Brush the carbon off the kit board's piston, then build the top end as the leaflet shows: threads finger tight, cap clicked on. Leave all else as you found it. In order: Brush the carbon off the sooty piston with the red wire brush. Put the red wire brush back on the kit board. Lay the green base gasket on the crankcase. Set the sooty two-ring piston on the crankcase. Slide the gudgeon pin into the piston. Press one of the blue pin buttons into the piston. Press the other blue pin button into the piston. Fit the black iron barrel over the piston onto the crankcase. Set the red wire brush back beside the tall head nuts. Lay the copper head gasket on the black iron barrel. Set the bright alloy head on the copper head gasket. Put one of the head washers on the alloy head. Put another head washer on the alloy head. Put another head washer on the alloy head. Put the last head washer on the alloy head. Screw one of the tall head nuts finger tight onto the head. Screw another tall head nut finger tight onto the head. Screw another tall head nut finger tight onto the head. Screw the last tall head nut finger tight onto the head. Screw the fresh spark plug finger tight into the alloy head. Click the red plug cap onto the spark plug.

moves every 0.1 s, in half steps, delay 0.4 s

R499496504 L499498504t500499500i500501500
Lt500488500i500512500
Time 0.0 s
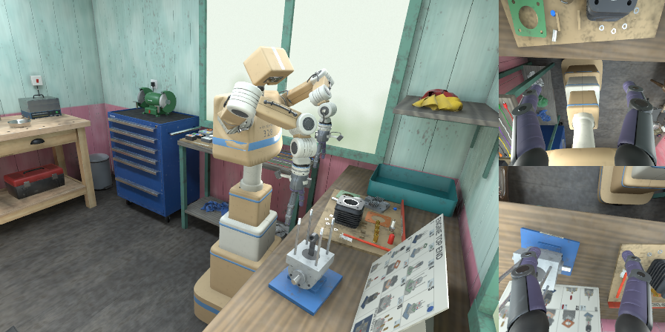C521 R550627470500600500546500589126t500426646i500574647e500534475 L591611564500600500455500411126t500575646i500426647e593526618

hold
Lt500489500i500511500
Lt500493500i500511500
Lt500494500i500511500
Lt500495500i500511500
Lt500494500i500511500
Lt500493500i500511500
Lt500493500i500511500
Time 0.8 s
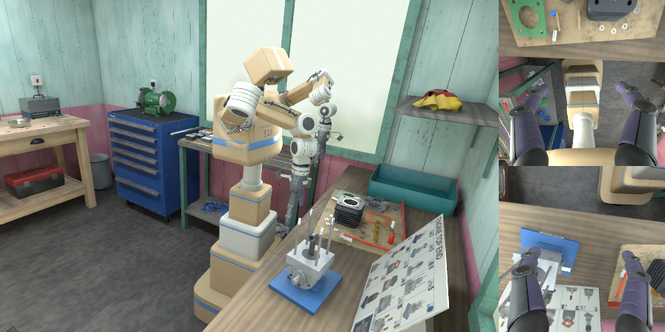C521 R550627470500600500546500589126t500426646i500574647e500534475 L591611564500600500455500411104t500561646i500440647e593526618

Lt500492500i500511500
Lt500492500i500512500
Lt500492500i500512500
Lt500492500i500512500
Lt500492500i500513500
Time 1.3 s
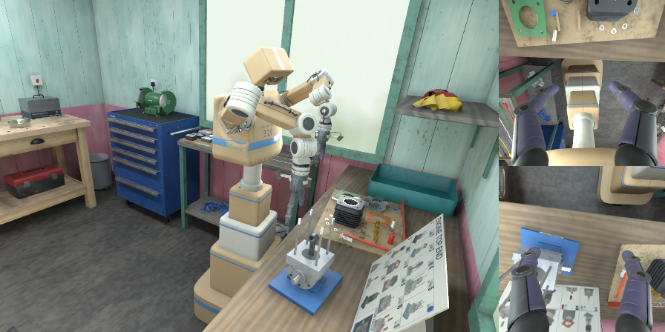C521 R550627470500600500546500589126t500426646i500574647e500534475 L591611564500600500455500411078t500551646i500457647e593526618

Lt500489500i500506500
Lt500488500i500506500
Lt500487500i500504500
Lt500494499i500502499
Lt500493498i500512497
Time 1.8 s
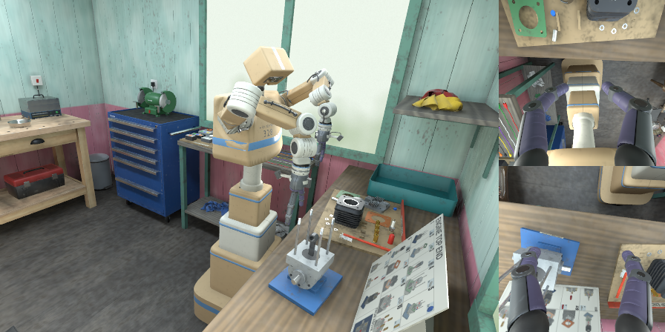C521 R550627470500600500546500589126t500426646i500574647e500534475 L591611564500600500455500411049t500539646i500473647e593526618

Lt500495500i500501500
Lt500492498i500510497
Lt500487496i500516493
Lt500500501i500496501
Lt500504502
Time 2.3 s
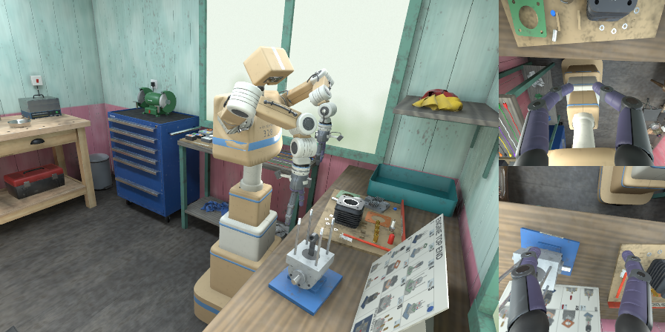C521 R550627470500600500546500589126t500426646i500574647e500534475 L591611564500600500455500411028t500525646i500480646e593526618

hold
hold
hold
hold
hold
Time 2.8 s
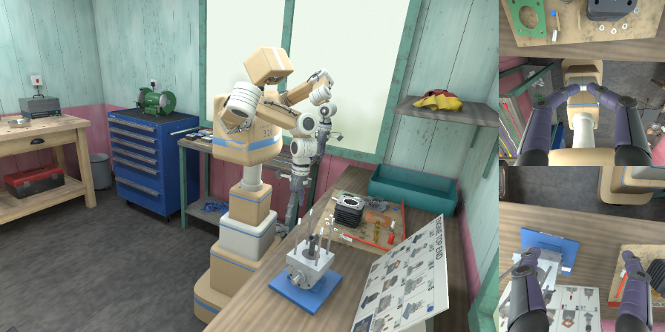C521 R550627470500600500546500589126t500426646i500574647e500534475 L591611564500600500455500411015t500518645i500486645e593526618

L497496508
hold
hold
hold
L500496506
L510492519500496500500
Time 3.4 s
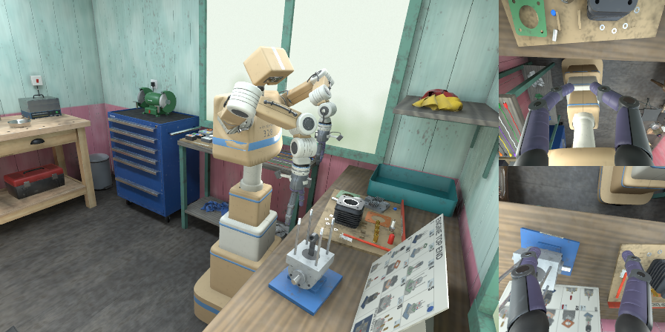C521 R550627470500600500546500589126t500426646i500574647e500534475 L591611565500600500455500411024t500521646i500480647e594526619

L528488542501488498500
L544484568501480498500
L552480593501474498500e542478578
L551480609500472500500e542476593
L542484615500470500500e537482600
L532490609500472500500e531490593
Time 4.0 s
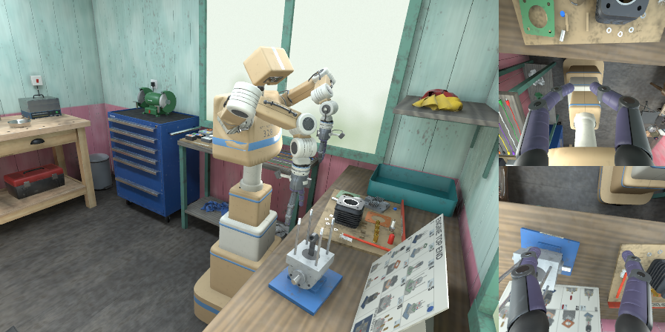C521 R550627470500600500546500589126t500426646i500574647e501534475 L595610570500600501460501408024t500521646i500480647e596525622

R497498501 L519494591502478501500
L508496567501484503500
L503498535
L499498515
hold
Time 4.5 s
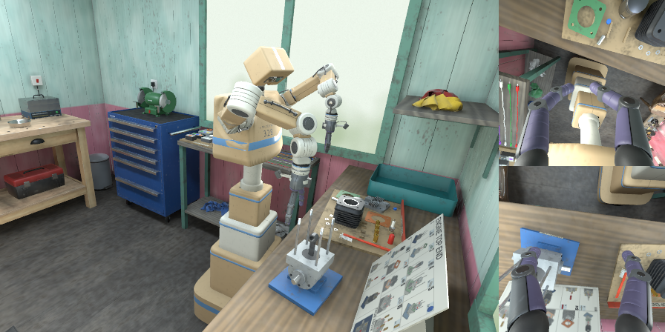C521 R550627470500600500546500589126t500426646i500574647e500534475 L607606598501600500485500401024t500521646i500480647e608519649

hold
L499498502500498500500
R499494504 L499496504
R499484504e512466513 L499484504e520516497
R499470504e518440521 L499472504e534526495
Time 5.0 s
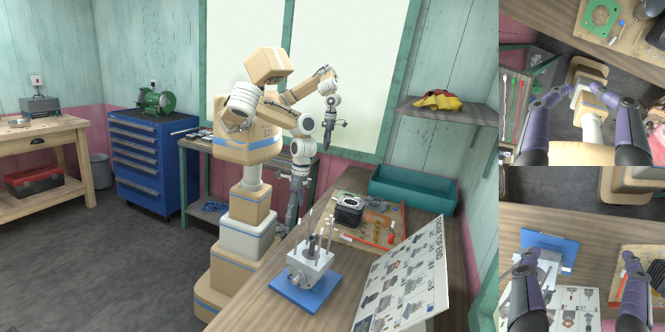C521 R550627470500600500546500589126t500426646i500574647e500534475 L608606605500600500490500400024t500521646i500480647e610520657

R501464504e516438521 L499468504e533524490
R499474504e514456515 L499476504e520512490
Re511478510
L497498501
hold
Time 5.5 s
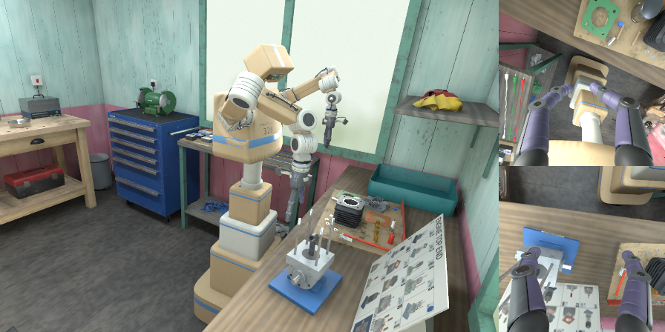C521 R550623470500600500546500589126t500426646i500574647e502527477 L608602605500600500491500400024t500521646i500480647e613522657

hold
hold
B500498498
B500491488
B500481473
